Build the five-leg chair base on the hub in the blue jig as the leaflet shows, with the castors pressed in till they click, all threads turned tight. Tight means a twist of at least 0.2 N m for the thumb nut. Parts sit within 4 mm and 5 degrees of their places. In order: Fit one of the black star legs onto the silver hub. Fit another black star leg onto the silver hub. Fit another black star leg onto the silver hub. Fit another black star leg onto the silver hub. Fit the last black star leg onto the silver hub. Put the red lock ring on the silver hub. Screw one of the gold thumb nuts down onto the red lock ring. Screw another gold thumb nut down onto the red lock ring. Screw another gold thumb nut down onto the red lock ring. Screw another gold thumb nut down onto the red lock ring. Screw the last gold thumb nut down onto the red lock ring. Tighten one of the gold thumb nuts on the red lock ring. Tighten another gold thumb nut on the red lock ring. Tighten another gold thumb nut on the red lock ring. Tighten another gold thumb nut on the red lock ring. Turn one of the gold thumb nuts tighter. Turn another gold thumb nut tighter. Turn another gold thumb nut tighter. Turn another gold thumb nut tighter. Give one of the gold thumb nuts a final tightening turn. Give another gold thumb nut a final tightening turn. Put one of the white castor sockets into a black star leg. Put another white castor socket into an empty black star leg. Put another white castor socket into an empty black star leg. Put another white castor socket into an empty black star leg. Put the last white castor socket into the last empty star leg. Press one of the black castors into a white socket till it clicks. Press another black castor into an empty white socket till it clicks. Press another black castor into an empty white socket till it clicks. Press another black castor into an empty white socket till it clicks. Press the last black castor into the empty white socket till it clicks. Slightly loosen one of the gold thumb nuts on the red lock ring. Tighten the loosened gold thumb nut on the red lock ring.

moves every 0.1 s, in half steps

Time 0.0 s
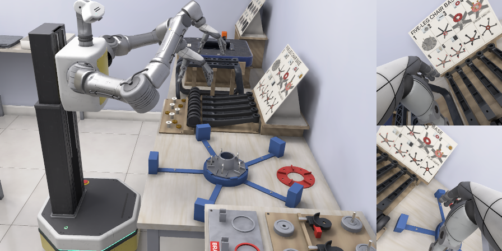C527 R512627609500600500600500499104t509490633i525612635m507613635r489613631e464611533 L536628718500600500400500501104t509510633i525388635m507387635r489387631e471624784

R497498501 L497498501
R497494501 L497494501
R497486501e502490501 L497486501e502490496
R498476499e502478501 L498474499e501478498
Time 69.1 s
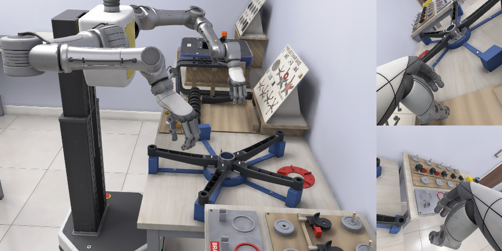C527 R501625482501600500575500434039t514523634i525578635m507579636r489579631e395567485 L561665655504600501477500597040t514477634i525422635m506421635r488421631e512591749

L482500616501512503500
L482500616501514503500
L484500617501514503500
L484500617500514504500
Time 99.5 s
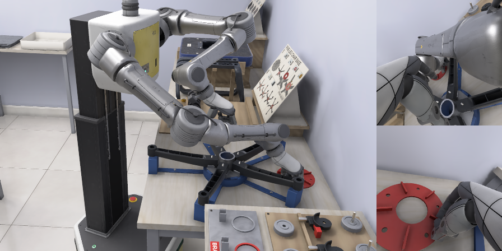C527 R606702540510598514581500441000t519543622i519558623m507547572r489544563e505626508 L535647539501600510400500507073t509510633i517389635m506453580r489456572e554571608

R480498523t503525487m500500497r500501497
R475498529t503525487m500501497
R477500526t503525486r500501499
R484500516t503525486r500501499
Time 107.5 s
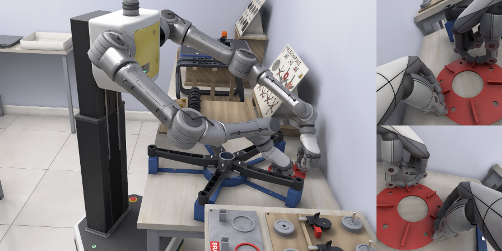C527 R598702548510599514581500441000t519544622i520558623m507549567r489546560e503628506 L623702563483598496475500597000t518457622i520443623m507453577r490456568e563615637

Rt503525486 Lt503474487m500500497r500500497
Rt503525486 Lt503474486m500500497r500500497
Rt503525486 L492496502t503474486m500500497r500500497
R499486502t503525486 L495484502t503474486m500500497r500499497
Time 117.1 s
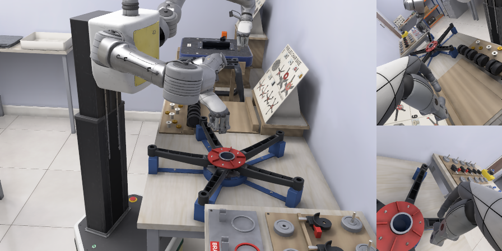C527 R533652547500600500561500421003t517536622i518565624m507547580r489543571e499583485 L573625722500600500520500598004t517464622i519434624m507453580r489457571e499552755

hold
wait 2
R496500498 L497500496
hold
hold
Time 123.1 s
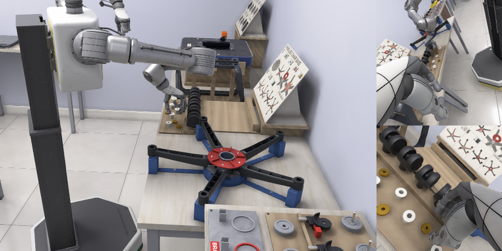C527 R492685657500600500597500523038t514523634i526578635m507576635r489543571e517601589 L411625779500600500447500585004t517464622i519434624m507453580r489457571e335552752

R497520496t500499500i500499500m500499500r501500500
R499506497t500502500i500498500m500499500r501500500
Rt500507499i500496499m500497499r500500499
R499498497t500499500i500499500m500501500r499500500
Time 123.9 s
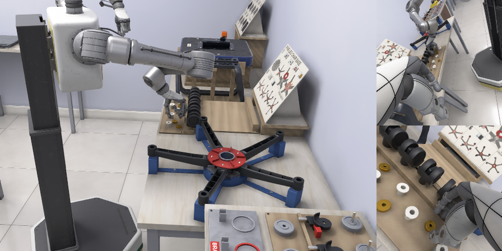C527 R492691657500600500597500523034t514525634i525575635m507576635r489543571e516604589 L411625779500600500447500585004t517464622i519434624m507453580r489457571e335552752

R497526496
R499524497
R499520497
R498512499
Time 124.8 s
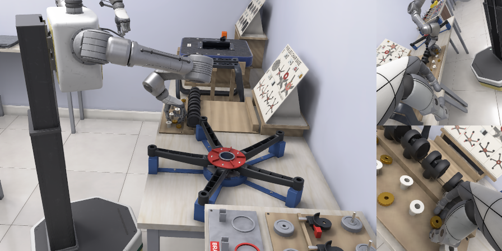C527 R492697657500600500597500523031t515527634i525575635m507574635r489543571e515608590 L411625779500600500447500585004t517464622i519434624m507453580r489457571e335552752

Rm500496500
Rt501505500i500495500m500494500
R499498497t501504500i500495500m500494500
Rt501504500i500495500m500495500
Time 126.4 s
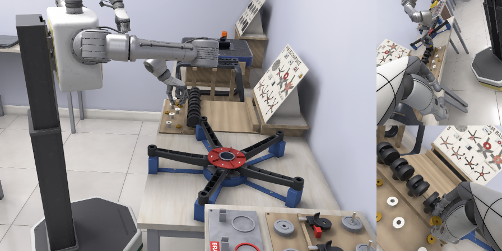C527 R495671653500600501597500524017t516534634i526568636m507566635r489544562e519591585 L411625779500600500447500585004t517464622i519434624m507453580r489457571e335552752

R556472423500494500500t501513496r500501498
R564490412500492500500t501513496
R565496410500492500500t501513496r500502499
R564498412500494500500t501513496
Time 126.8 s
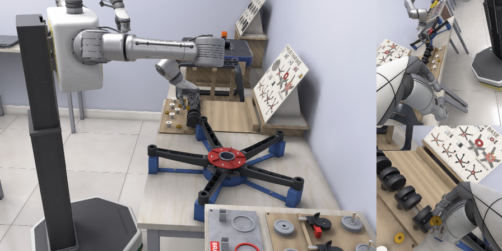C527 R509669635500600501596500529017t516534634i526568636m507566635r489546560e522583561 L411625779500600500447500585004t517464622i519434624m507453580r489457571e335552752

R563498414500494500500t501513496
R563498411500492500500t501513496
R560498407500492500500t501513496
R555498405500494500500t501513496
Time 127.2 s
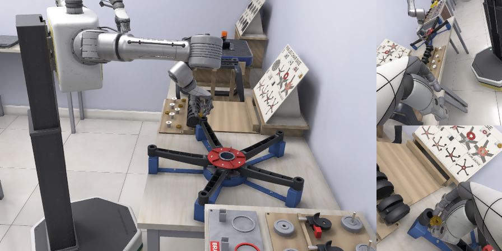C527 R522669617500600500594500535017t516534634i526568636m507566635r489547560e517576536 L411625779500600500447500585004t517464622i519434624m507453580r489457571e335552752

R548498401500494500500t501513496
R538498398500494500500t501513496
R529498393500492500500t501513496
R520498390500492500500t501513496
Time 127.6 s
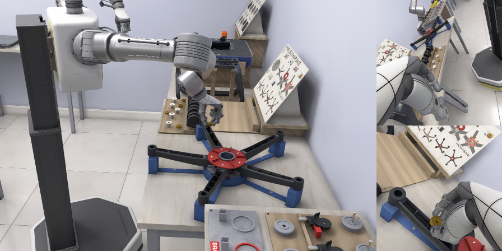C527 R530668594500600500592500540017t516534634i526568636m507566635r489547560e506570514 L411625779500600500447500585004t517464622i519434624m507453580r489457571e335552752

R511500389500494500500t501513496
R503500390500494500500t501513496
R499498390500494500500t501513496
R498498392500494500500t501513496e426470439
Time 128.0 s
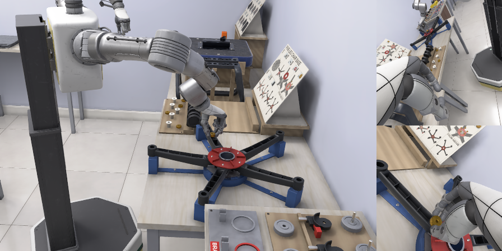C527 R531668571500600500590500544017t516534634i526568636m507566635r489547560e490565496 L411625779500600500447500585004t517464622i519434624m507453580r489457571e335552752

R496506400500494500500t501513497e436476454
R496522420502494501500t501513497
R497534443t501513496
R499536470t501513496
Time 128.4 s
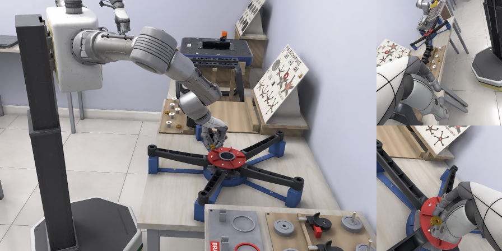C527 R531674556500600501588500547017t516534634i526568635m507566635r489547560e480562488 L411625779500600500447500585004t517464622i519434624m507453580r489457571e335552752

R500526488t501513496
R499512497t501513496
Rt501513496
Rt501513496
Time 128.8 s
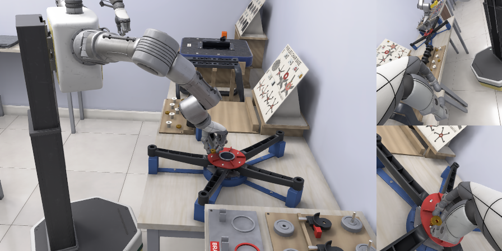C527 R531676555500600501588500547017t516534634i526568635m507566635r489547560e481564489 L411625779500600500447500585004t517464622i519434624m507453580r489457571e335552752

Rt501513496
Rt501513496
Rt501513496
R499500502t501513496
Rt501513496
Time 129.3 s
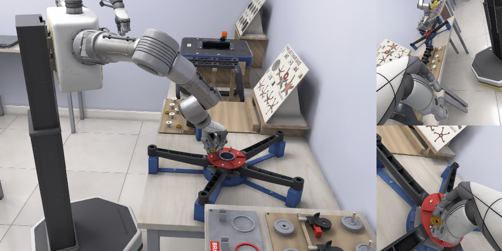C527 R531676555500600501588500547017t516534634i526568635m507566635r489547560e481564489 L411625779500600500447500585004t517464622i519434624m507453580r489457571e335552752

Rt501513496m499494498
Rt501513496
Rt501513496i498492497
Rt501513496
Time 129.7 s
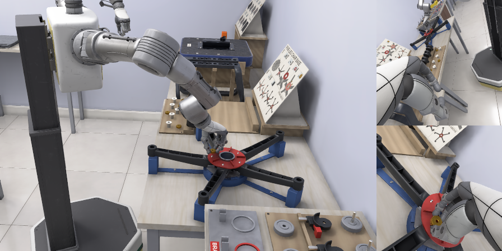C527 R531676556500600501588500547017t516534634i526568635m506566635r489547560e481564489 L411625779500600500447500585004t517464622i519434624m507453580r489457571e335552752

R495504497t501513496
R491510495t501513496
R493512496t501513496
R496510498t501513496
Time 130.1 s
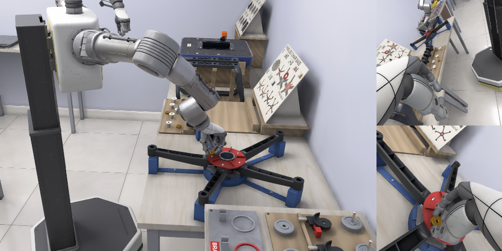C527 R530678555500600501588500547017t516534634i526568635m506566635r489547560e482565489 L411625779500600500447500585004t517464622i519434624m507453580r489457571e335552752

Rt501513496
R498502499t501513496i499493498m500495498
Rt501513496
Rt501513496
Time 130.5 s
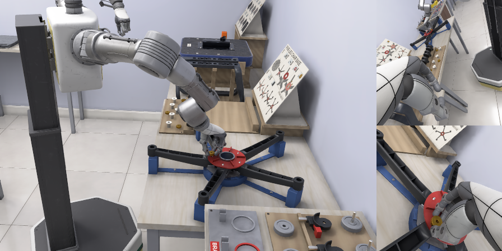C527 R530679555500600501588500547017t516534634i526568635m506566635r489547560e482565489 L411625779500600500447500585004t517464622i519434624m507453580r489457571e335552752

Rt501513496
R498502499498514499500t501513496
R498500499497536501500t500513496
R498502499499568502500t500513496
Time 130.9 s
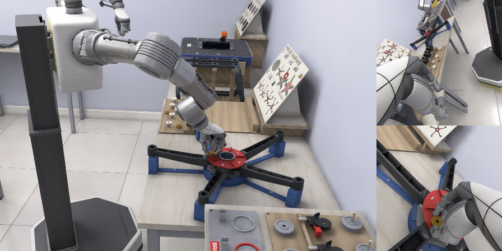C527 R530679555500600500593500536017t516534634i526568635m506566635r489547560e483567489 L411625779500600500447500585004t517464622i519434624m507453580r489457571e335552752

R498502499500596500500t500513496e550530534
R500502500498610499500t500513496
R500502500498614499500t500513496
R500502500497614501500t500513496
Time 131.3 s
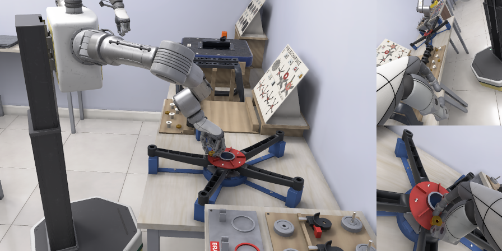C527 R530679555500600501592501462017t516534634i526568635m506566635r489547560e494574498 L411625779500600500447500585004t517464622i519434624m507453580r489457571e335552752

R498502499497616501500t500513496
R497502501497616501500t500513497
R497502501497614501500t500513497
R498502499499614502500t500513497e531542547
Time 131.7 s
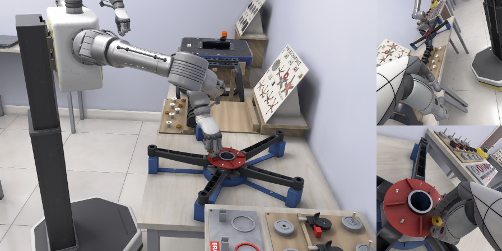C527 R530679556500600501532501405017t516534634i526568635m506566635r489547560e504584509 L411625779500600500447500585004t517464622i519434624m507453580r489457571e335552752

R499502497499614502500t500513496
R501502498499614502500t500513496
R499502497499614502500t500513496
R499502497502614501500t500512496i498491497
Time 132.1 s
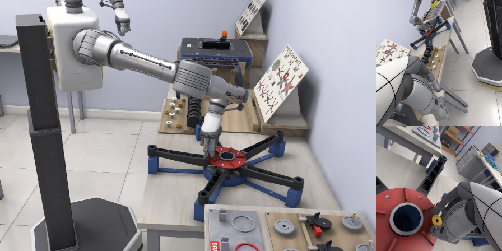C527 R530679556500600500450500413017t516534634i526569635m506565635r489547560e507592514 L411625779500600500447500585004t517464622i519434624m507453580r489457571e335552752

R499500497502614501500t500513496
R497498496500614500500t500513497m501497499e486518481
R497500496500614500500t500513496i498492498
R497500496503614499500t500514496
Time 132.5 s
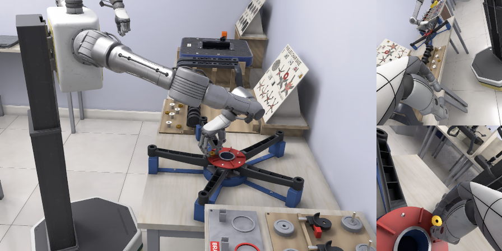C527 R531679556500600499405500470017t516533634i526568635m507565635r489547560e503596509 L411625779500600500447500585004t517464622i519434624m507453580r489457571e335552752

R497498496503614499500t500515495i499493498
R497500494503614499500t500515496
R496500495503614499500t500515496
R496500495501614498500t500514496
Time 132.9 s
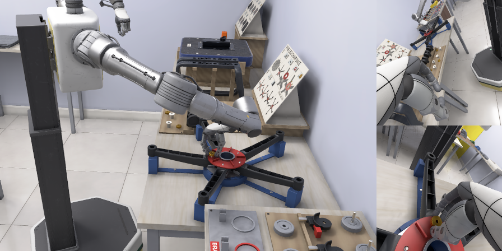C527 R531680556500600499420500560017t516533634i526567635m507565635r489547560e493595497 L411625779500600500447500585004t517464622i519434624m507453580r489457571e335552752

R494500494501614498500t500515495
R493500496503614499500t500515495
R493500496503614499500t500515495e438448450
R493500496501614498500t500515496e446440461
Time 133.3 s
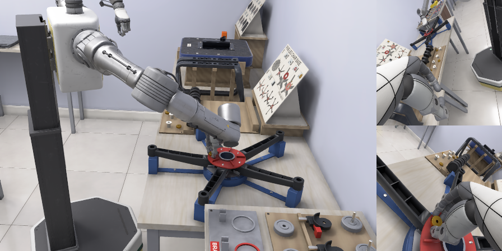C527 R531680555499600499492501600017t516533634i526567635m507565635r489547560e479587485 L411625779500600500447500585004t517464622i519434624m507453580r489457571e335552752

R490500497501612498500t500514496e461442476
R491498500502592496500t500514496
R491500500502564496500t499513496
R493500501503536499500t499513496m500495498
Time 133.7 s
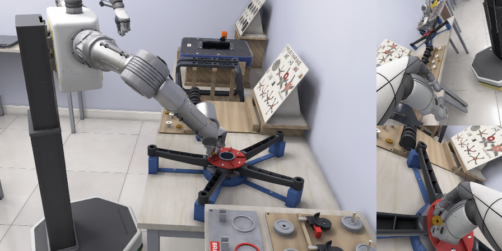C527 R531680555500600499552501585017t516534634i526568635m507567635r489547560e475575482 L411625779500600500447500585004t517464622i519434624m507453580r489457571e335552752

Rt499512496
Rt499513496
Rt499512497
Rt499511497i498493498
R493498501t500504499i499497499m500498499
R493496501t500500499i500501500m500501500
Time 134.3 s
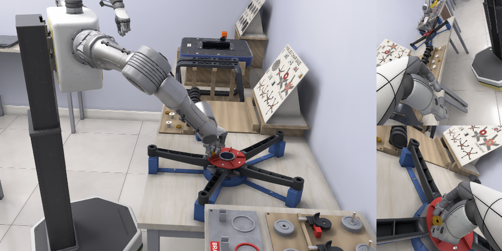C527 R531680555500600500561500579017t516534634i526569635m507567635r489547560e475574483 L411625779500600500447500585004t517464622i519434624m507453580r489457571e335552752

R495494502t500499500
R495492502500498500500
R496490500500482500500t500499500i500501500m500501500
R496488500500460500500t500498500i500502500m500501500
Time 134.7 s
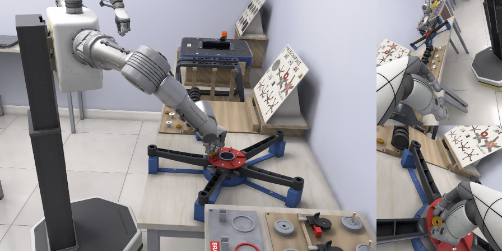C527 R530678555500600500557500582021t516532634i526570635m507570636r489547560e474574482 L411625779500600500447500585004t517464622i519434624m507453580r489457571e335552752

R496490498500440500500m500501499
R501494498501414498500t500499500i500501500
R503498499501392498500
R503498499500382500500t500499500m500502500r500498505
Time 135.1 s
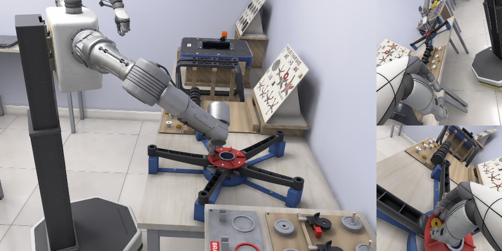C527 R530677555501600500499500600024t515531634i526571635m507571635r489547560e477584483 L411625779500600500447500585004t517464622i519434624m507453580r489457571e335552752

R502498501499382502500r500497507
R500500500497380501500r500497507
R500500500497388501500r500499506e574532568
R500498500497404501500i500501500
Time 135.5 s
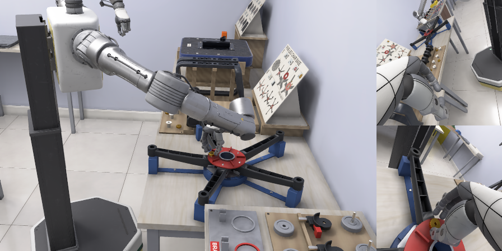C527 R530677555501600502423499564026t515530634i526571635m507572635r489543568e490593494 L412625779500600500447500585004t517464622i519434624m507453580r489457571e335552752

R500496500496422500500t500499500r500500503
R501498498496440500500
R501498498496460500500
R498500499496480500500
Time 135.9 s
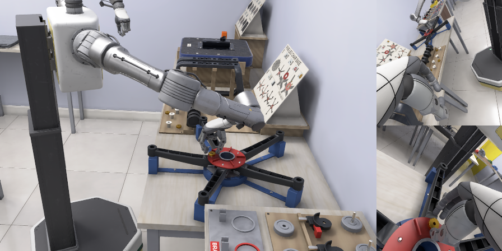C527 R530677555500600502403500526027t515529634i526572635m507572635r489543571e497595502 L411625779500600500447500585004t517464622i519434624m507453580r489457571e335552752

R499500497
hold
hold
R500498500500484500500
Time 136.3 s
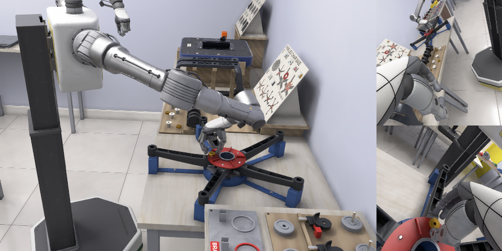C527 R530677555500600500402500521027t515529634i526572635m507572635r489543571e498595503 L411625779500600500447500585004t517464622i519434624m507453580r489457571e335552752

R500498500500464500500
R499500502500444500500
R498500499498428499500
R498498499498406499500
